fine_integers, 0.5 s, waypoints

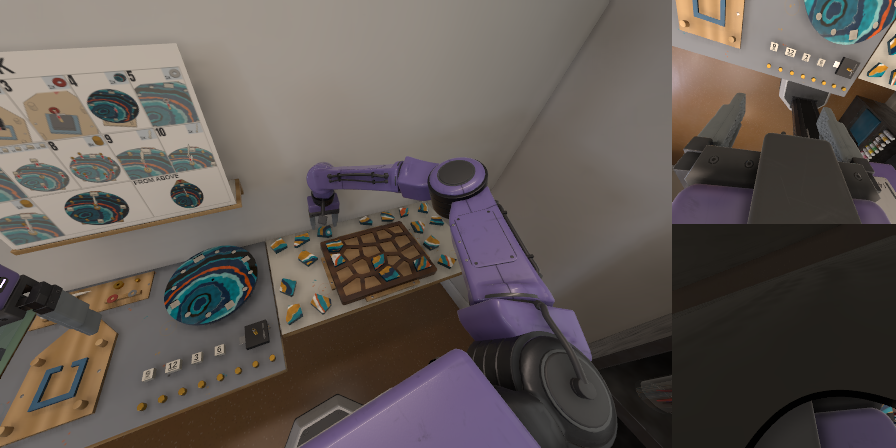R 629 -229 64, 12 -3 -99, -23 -97 0, 64. L 373 276 312, 0 0 -100, 0 -100 0, 94. Base. Camera 123 -34 630, 62 -30 -72, -43 -90 0
62880,-22879,6418,31017,-3636,1846,6398,37300,27583,31205,31415,2,5,9400,0,0,0

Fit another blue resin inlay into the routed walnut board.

62871,-22940,1888,30995,-3769,1846,6398,37288,27573,31205,31417,2,11,9400,2,2,6
